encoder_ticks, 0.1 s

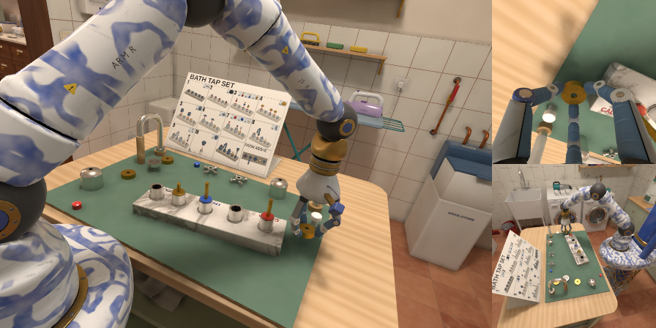R joints 19 41 -24 91 19 52 -141, 477 -296 58, 0 -1 -100, -4 100 -1, 35, tips 0 -26 146, 22 13 146, -22 12 146. Torso joints 539. Base. Camera -48 -334 440, 84 33 -44, 42 -90 13
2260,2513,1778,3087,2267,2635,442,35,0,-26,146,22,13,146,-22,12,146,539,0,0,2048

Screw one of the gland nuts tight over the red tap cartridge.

2241,2419,1797,3135,2209,2666,357,20,0,-17,142,11,6,141,-12,7,142,539,0,0,2048
